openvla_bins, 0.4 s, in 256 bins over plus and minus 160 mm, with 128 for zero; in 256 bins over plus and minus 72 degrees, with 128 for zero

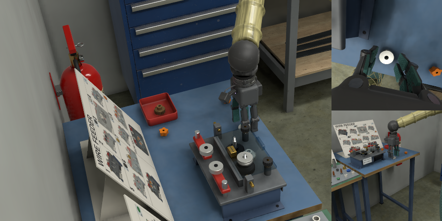R 237 33 1518, 11 79 61, -28 -56 78, 54. Camera 1009, -11 -79 -61

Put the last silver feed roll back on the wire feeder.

129 134 133 128 128 128 54
